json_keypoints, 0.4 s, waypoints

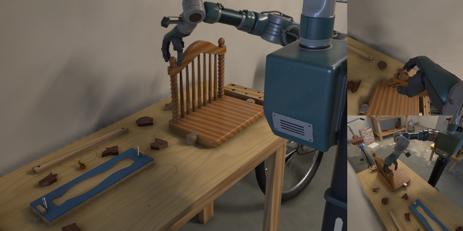R 612 -93 1088, 0 0 -100, 98 -17 0, 53, tips 15 15 124, 23 81 125, 6 85 125, -10 40 66, -22 39 60. Base. Camera -336 868 1558, 63 -63 -46, -72 -69 -5
{"arm": {"points": [612.0, -93.1, 1207.8, 575.7, -87.0, 1087.9, 647.4, -99.7, 1087.7], "thumb": [15.0, 15.2, 124.5], "index": [22.9, 81.3, 125.3], "middle": [5.7, 84.8, 125.2], "ring": [-10.1, 40.3, 66.3], "little": [-21.6, 39.2, 59.8]}, "base": [0.0, 0.0, 0.000]}

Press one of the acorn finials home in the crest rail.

{"arm": {"points": [612.0, -93.2, 1226.5, 576.8, -87.3, 1106.6, 646.4, -99.6, 1106.4], "thumb": [15.1, 14.0, 124.4], "index": [23.4, 80.2, 125.4], "middle": [6.0, 80.0, 125.3], "ring": [-9.4, 40.4, 66.3], "little": [-21.4, 39.3, 59.9]}, "base": [0.0, -0.1, 0.000]}
